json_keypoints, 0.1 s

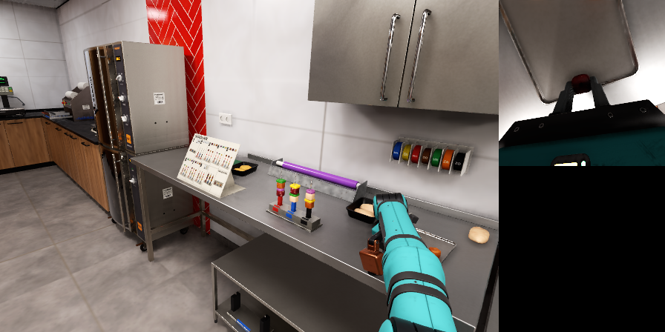R 440 212 28, 34 -1 -94, -2 -100 0, 31. Base. Camera -396 -180 602, 52 80 -31, 84 -55 1
{"arm": {"points": [398.6, 213.1, 140.3, 440.2, 238.1, 27.6, 439.1, 186.9, 27.5]}, "base": [0.0, 0.0, 0.000]}

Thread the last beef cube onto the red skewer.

{"arm": {"points": [398.7, 213.3, 143.8, 440.3, 235.6, 31.1, 439.3, 189.9, 31.0]}, "base": [0.0, -0.1, 0.000]}
